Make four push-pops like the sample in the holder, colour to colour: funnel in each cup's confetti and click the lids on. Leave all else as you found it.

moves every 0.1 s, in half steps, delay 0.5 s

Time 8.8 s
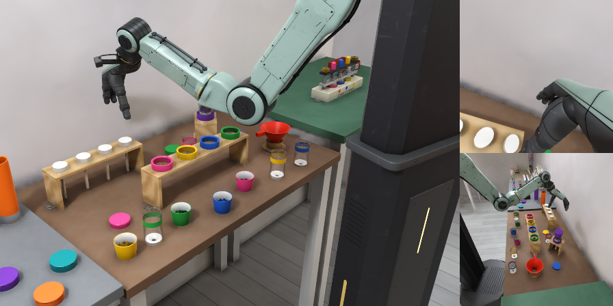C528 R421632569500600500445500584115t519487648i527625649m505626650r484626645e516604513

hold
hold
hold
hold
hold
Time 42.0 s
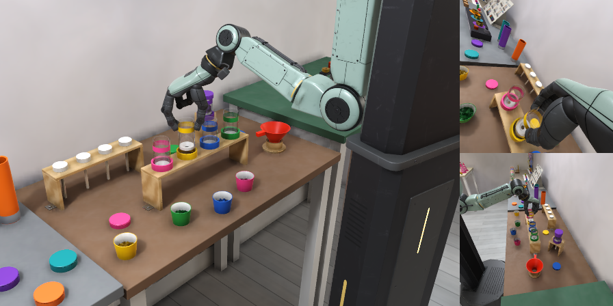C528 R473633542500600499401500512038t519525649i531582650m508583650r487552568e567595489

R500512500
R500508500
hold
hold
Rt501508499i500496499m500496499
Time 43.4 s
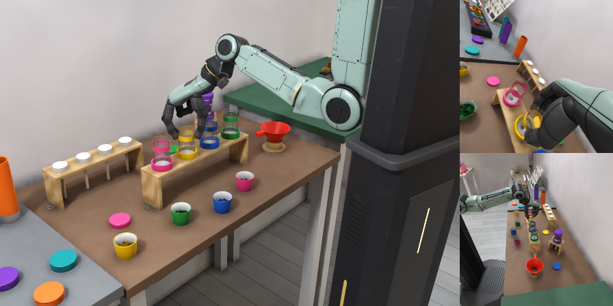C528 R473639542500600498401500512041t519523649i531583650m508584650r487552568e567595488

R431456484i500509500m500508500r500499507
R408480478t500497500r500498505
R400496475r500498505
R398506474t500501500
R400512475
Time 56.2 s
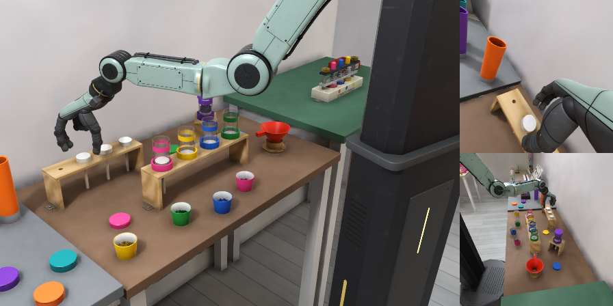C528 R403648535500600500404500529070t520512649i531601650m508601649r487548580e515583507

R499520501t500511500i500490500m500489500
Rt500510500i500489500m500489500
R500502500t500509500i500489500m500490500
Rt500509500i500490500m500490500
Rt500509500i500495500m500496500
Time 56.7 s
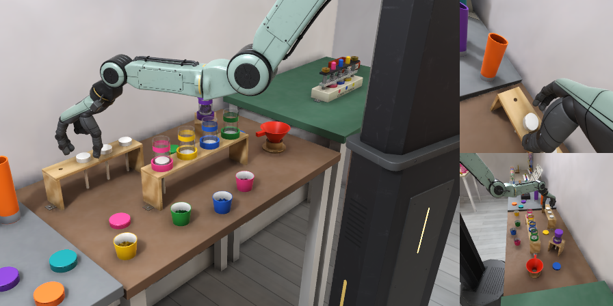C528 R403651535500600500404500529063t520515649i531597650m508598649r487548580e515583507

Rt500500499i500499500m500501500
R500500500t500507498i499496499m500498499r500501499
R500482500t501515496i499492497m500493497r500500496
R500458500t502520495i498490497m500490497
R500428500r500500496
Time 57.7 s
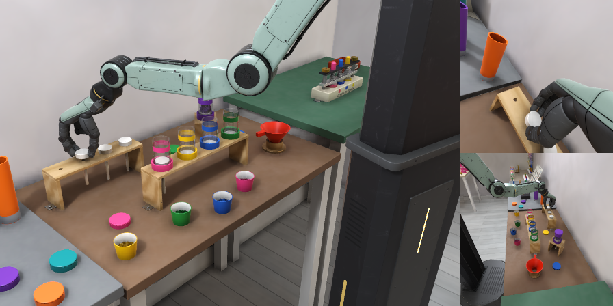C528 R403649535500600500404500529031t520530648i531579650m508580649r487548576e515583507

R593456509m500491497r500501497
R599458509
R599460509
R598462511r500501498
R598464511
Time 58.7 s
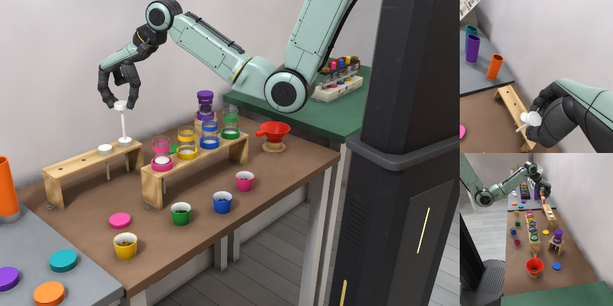C528 R434615538499600501404499529030t520530648i531579650m508580649r487550568e538592503

R569498508
R544510505
R520510503
hold
hold
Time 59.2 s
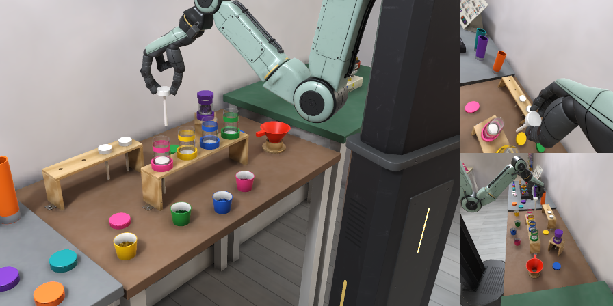C528 R462606541499600500404499529030t520530648i531579650m508580649r487551567e555595498

hold
hold
R500518500
R500536500
R500554500
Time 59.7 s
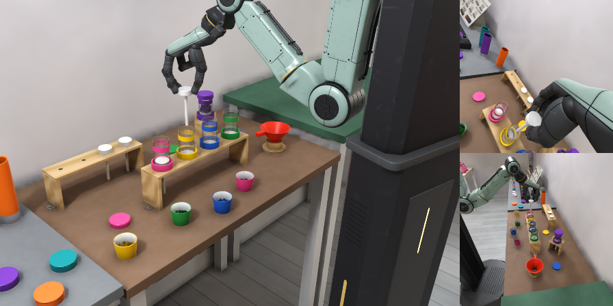C528 R473607542500600500404499529030t520530648i531579650m508580649r487551567e561595494

R500568500
R501570499t501519495r500501500
R501560499
R500544500
R500530500
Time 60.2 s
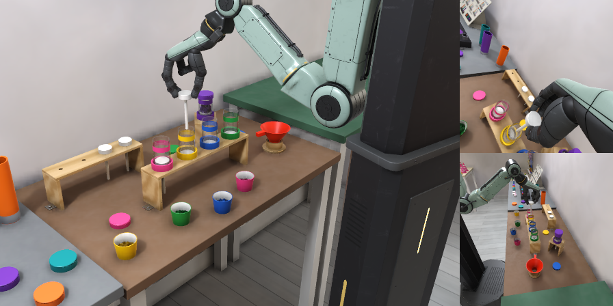C528 R473611542500600500404500529030t520530648i531579650m508580649r487551567e563596493

R500522500
R500518500
R500518500
R503518500
R503512500
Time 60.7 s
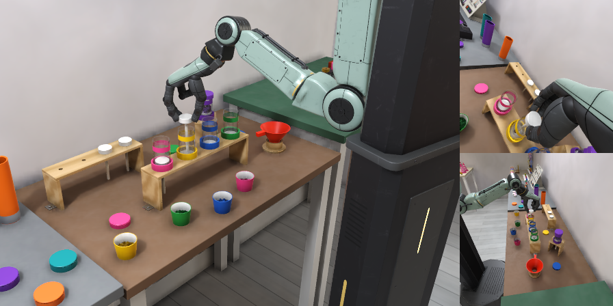C528 R473627542500600500404500529030t520530648i531579650m508580649r487552567e568595488

R500506500
hold
hold
hold
Rt500510498i499495498m500496498
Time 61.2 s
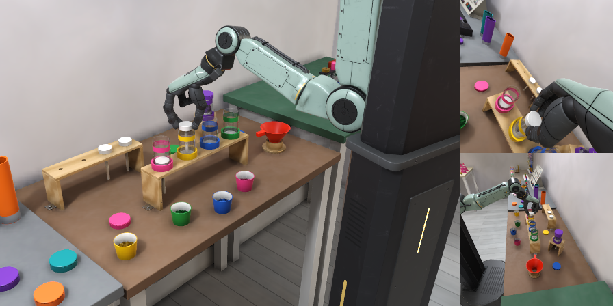C528 R473632542500600500404500529030t520530648i531579650m508580649r487552567e570595487

R501502499t500501500i500499500m500499500
Rt500499500i500501500m500501500
R500500500i500501500
R500496500i500501500m500501500
R500490500t500500499i500502500m500502500
R499478501t500496500i500506500m500506500r500500501
R496470501t500491500i500512500m500511500r500498505
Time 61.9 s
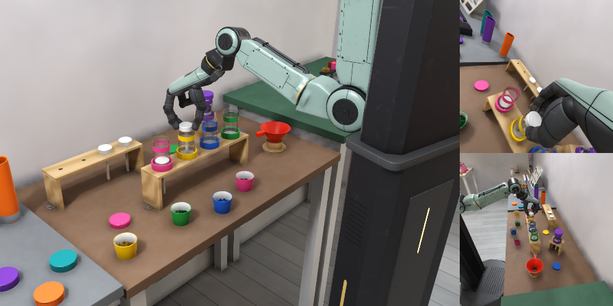C528 R473632542500600500404499529032t520529648i531579650m508580649r487552567e570595487

R487474504t500489501i500512500m500512501r500499506
R477480508t500489501i500511500m500511501r500499506
R466488511t500490500i500509500m500509500r500499506
R457496514t500495500r500499505
R463504514r500498505
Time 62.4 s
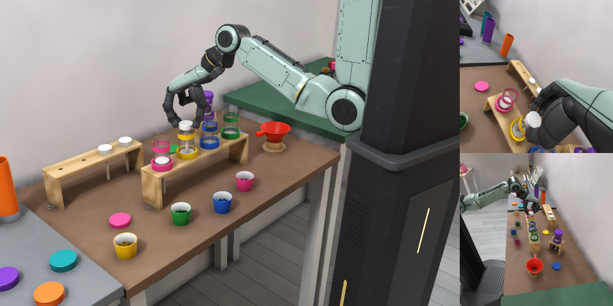C528 R473630542500600500404500529037t520526648i531583650m508583649r487552567e569595487

R472506511r500499503
R483512506
R494520500
R500530500
R500540500
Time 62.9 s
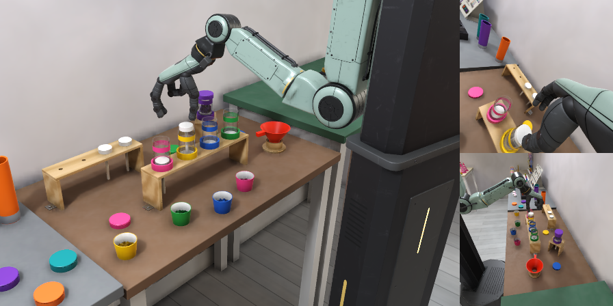C528 R466625545500600500404500529069t519511649i531600650m508600650r487549577e562595493

R500550500
R500560500t500501500
R501564499
R503562500
R503554500t500502500
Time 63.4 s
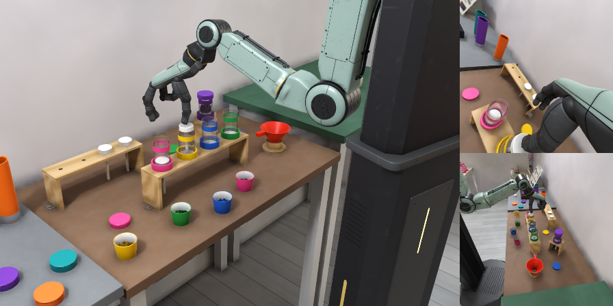C528 R461630546500600500404500529070t519511649i531600650m508601650r487548580e560595495

R503544500
R500526500
Rt499503500
Rt499504500
hold
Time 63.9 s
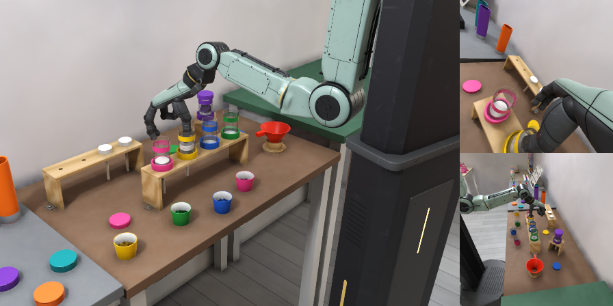C528 R461645546501600500404501529071t520511649i531600650m508601650r487548580e561595493

R504518499
R504502499t499506501
R504480499
R500444500
R497418500t500499500
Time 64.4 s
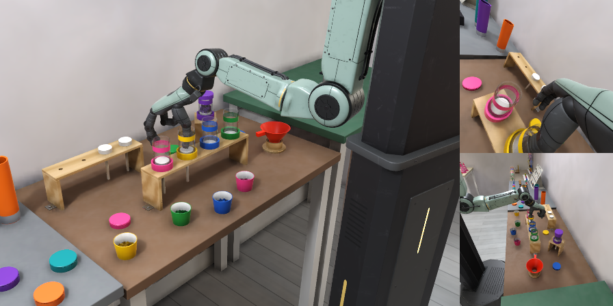C528 R461648546502600499404502529072t520509648i531600650m508601650r487548580e561595494

R486420500t501497500
R466438503
R436474504
R412508505
R404526505
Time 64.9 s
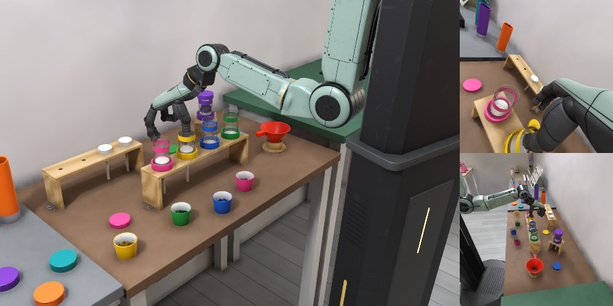C528 R461642546501600500404501529067t519515649i531600650m508601650r487548580e562596493

R405534504
R408538504
R409542502
R415544502
R425546504
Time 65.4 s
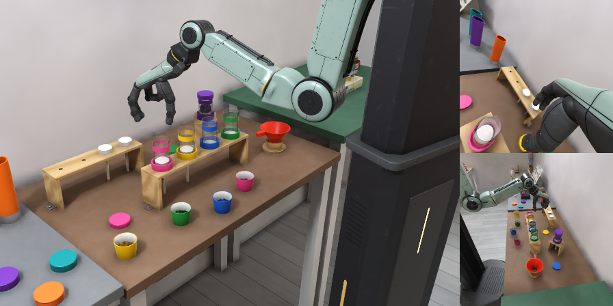C528 R448631547500600500404500529069t520512649i531600650m508601650r487548580e550594500

R446540502
R469530500
R489516500
R499504501
hold
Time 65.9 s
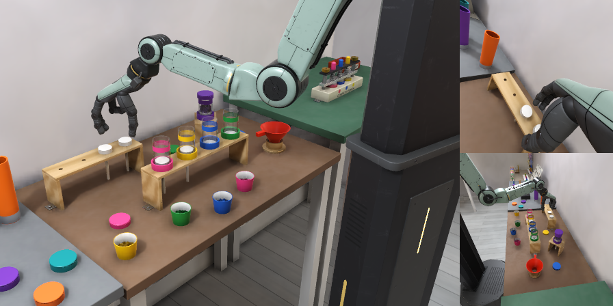C528 R423641548501600500404501529069t520512649i531600650m508601650r487548580e530589508

hold
hold
R500514500t500503500i500497500m500497501
R501528501t500506500i500493500m500493501
R501528501t500509500i500490500m500490500
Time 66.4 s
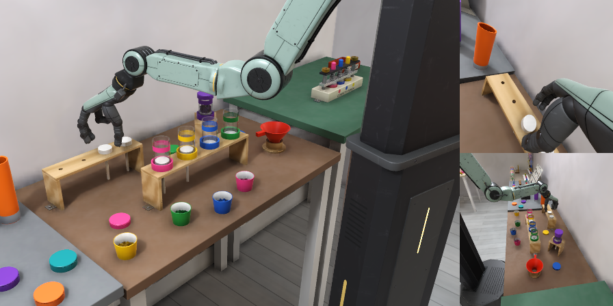C528 R414648548500600500404500529069t520512649i531600650m508601650r487548580e523586510

R500520500t500511500i500489500m500489500
R500512500t500510500i500489500m500489500
Rt500510500i500490500m500489500
Rt500511500m500494500
Rt500511499i500494499m500494499
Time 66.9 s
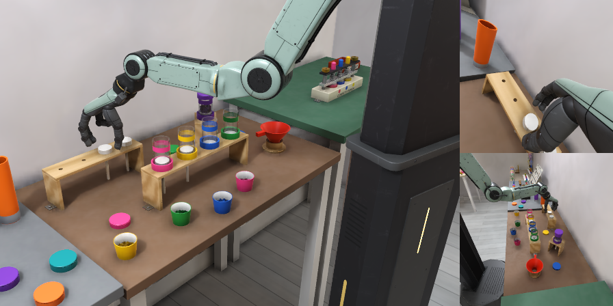C528 R415651548500600500404500529064t520515649i531597650m508598650r487548580e523586510

Rt500502499i500498499m500498499
R500500500t500508498i499495499m500495498r500500498
R500482500t501516496i499492498m500492497r500500496
R500456500t501522494i498490497m500490496
R500426500r500500496
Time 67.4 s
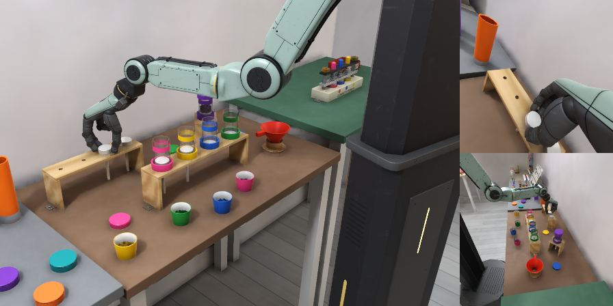C528 R415654548500600500404500529035t520528649i531581650m508581650r487548580e523586510

R503406500i499490498m500489497r500500497
R507408501r500500497
R518420504499502499500r500501497
R551436509499504499500
R582450512499506499500m499489496r500501497
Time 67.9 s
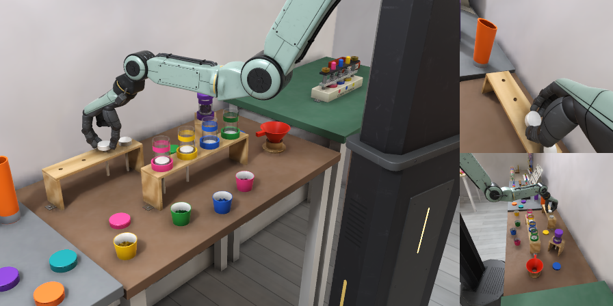C528 R414649548500600500404500529031t520530649i531579650m508580650r487549576e524586510

R599458512499506499500
R602458515500506497500r500501497
R602460515500506497500
R600464516499506499500
R602466515499508499500i498489497r500501499
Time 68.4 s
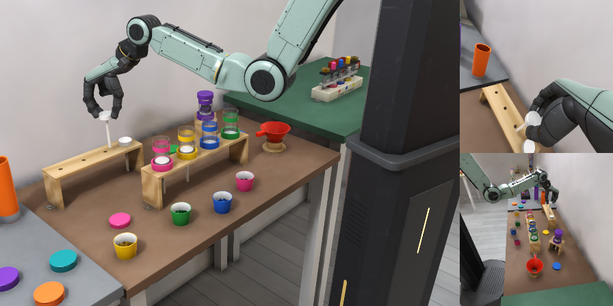C528 R420626549499600500405499530030t520530649i531579650m508580650r487549572e527588509

R605466515500508497500
R606466516500506497500
R606470516500506497500
R602478515500506497500
R595484513500506497500
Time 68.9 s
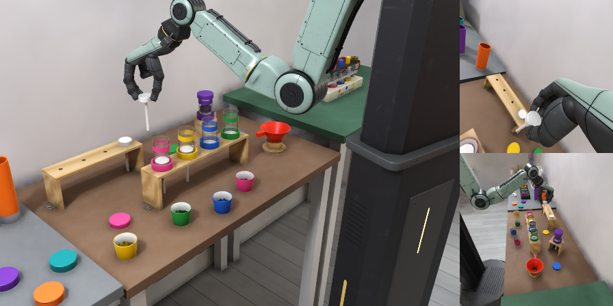C528 R448615553499600500407499536030t520530649i531579650m508580650r487551568e544593504

R573498512500506497500
R547510507
R521510504499502499500
hold
R500502500500500497500
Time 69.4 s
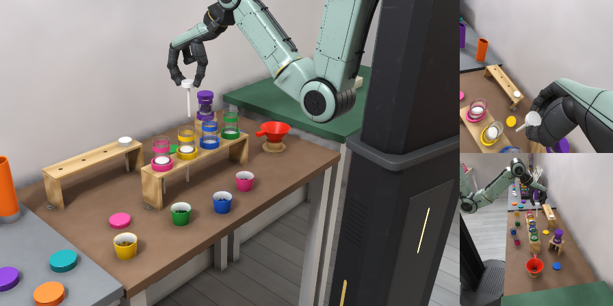C528 R477606557499600501409499542030t520530649i531579650m508580650r487551567e558595497

hold
R500500500
hold
hold
R500516500
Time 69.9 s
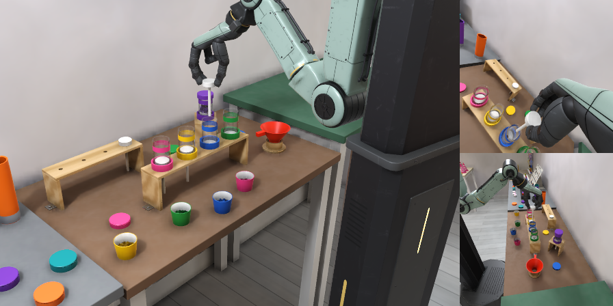C528 R488607559499600500411499545030t520530649i531579650m508580650r487551567e563595493

R500536500
R501554499
R503566500501500501500
R503568500
R500560500
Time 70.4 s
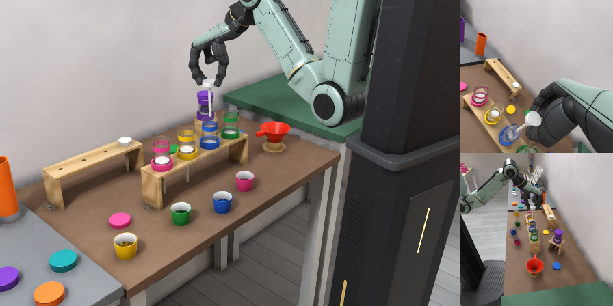C528 R488607559500600500411500545030t520530649i531579650m508580650r487551567e562595493

R500544500
R500528500
R501520499
R501520499
R500518500
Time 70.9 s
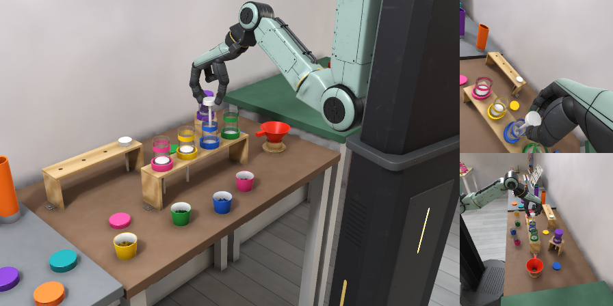C528 R489622559500600500411500545030t520530649i531579650m508580650r487551567e567595487

R500518500
hold
hold
R500504500500500500500
hold
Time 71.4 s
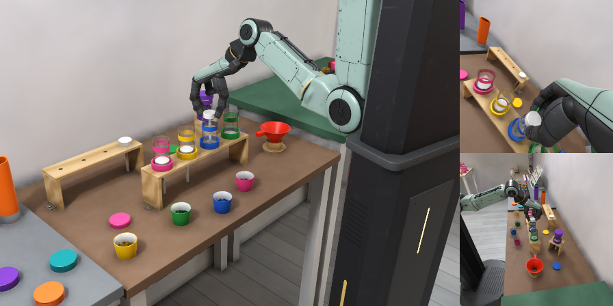C528 R488630559500600501411499545030t520530649i531579650m508579650r487551567e569595484

hold
R500502500t501510498i499495499m500495498
Rt500501500i500499500m500499500
R500500500t500499500i500501500m500501500
hold
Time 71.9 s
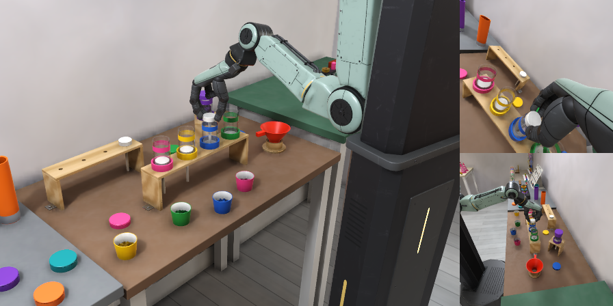C528 R488632559499600501411499545030t520530649i531579650m508579650r487551567e570595484

R501496501t500500499i500501500m500501500
R501488501i500502500m500502500
R499478501t500496500i500506500m500506500r500500501
R494472503499500499500t500492501i500511500m500510500r500498506
R489474506t500490501i500511500m500511500r500499506
R480480511t500490500i500511500m500511500r500499506
R469488517t500490500i500510500m500510500r500499506
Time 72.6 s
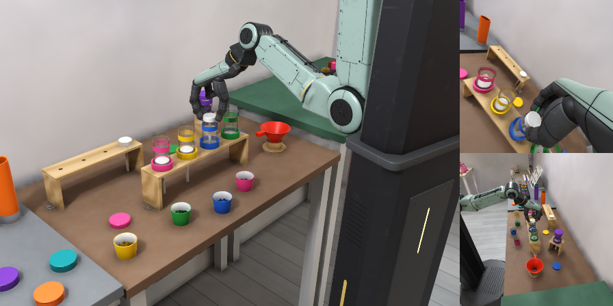C528 R489632559499600501411499545034t520527649i531580650m508581650r487551567e570595484

R460496520t500494500r500499505
R463502520r500499504
R472508514
R484514507
R494520503
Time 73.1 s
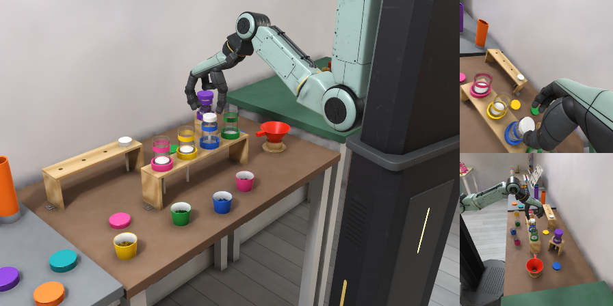C528 R486626560500600500411500545057t520517649i531594650m508594650r487550574e567595488

R499528501
R500538500
R500550500
R500560500
R503564500
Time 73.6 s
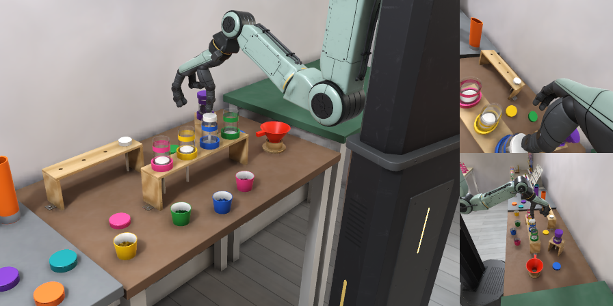C528 R478627565500600500411501545070t520511649i531601650m508600650r487548579e561595494

R503562500
R501554499t499501499
R501544499
R501526499
Rt500503500
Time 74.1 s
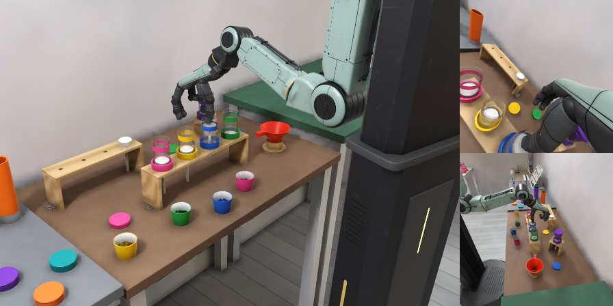C528 R477638565501600500411501545070t520511649i531601650m508600650r487548579e562595493

Rt500503501
hold
R503516497
R503500497t500504501
R501478499
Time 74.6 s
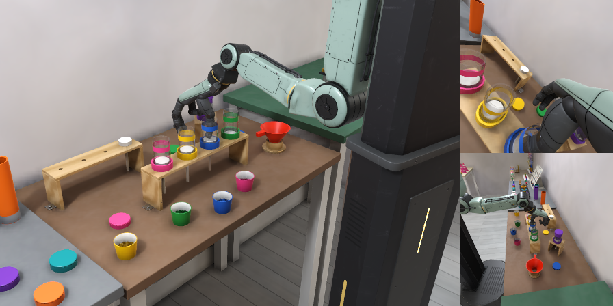C528 R477648565501600499411501545071t519510648i531601650m508600650r487548579e563595492

R500440500
R499412499t500499500
R480420497t500498500
R458444497
R426478497
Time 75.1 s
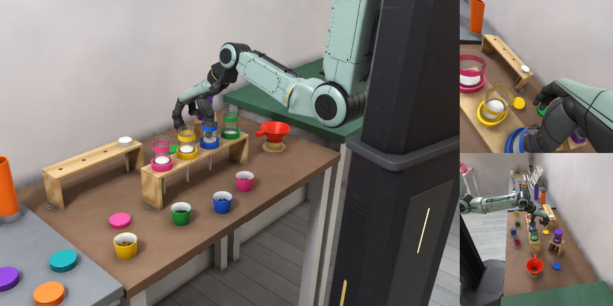C528 R478648565502600499411502545069t519512649i531601650m508600650r487548579e563596492

R405510495
R398526494
R400532492
R402536492
R405540492
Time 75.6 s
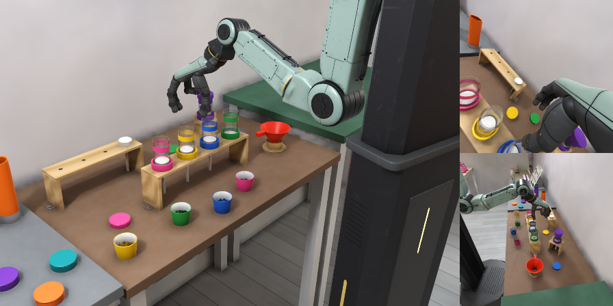C528 R473630564500600500411500545069t519513649i531601650m508600650r487548579e560595496

R408544492
R417546492
R439540495
R465530498
R486516500
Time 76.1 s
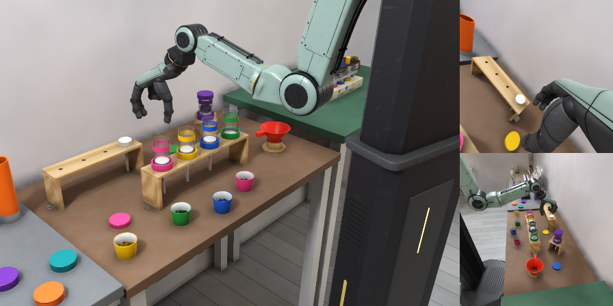C528 R446636563501600500411501545069t519512649i531601650m508600650r487548579e544593505

hold
hold
hold
hold
R500516500t500503500i499497500m501496500
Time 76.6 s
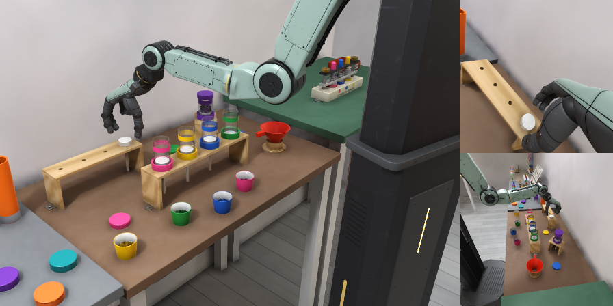C528 R427647561501600500411501545069t519512649i531601650m508600650r487548579e531589510

R500528500t500506500i499493500m501493500
R501528501t500509500i500490500m500490500
R501520501t500511500i500490500m500490500
R501512499t500510500i500490500m500489500
Rt500510500i500489500m500489500
